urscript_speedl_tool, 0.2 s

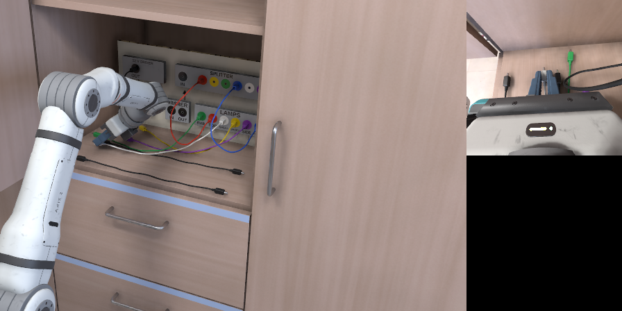R -341 628 1383, -70 67 26, 35 0 94, 11. Base. Camera 655, 2 43 90, 100 -5 0

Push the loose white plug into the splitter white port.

speedl(in_tool([0.047, -0.005, -0.176, -0.31, 0.12, 0.21]), a=5)
rq_move(255)
set_base([0.000, 0.000, 0.00])
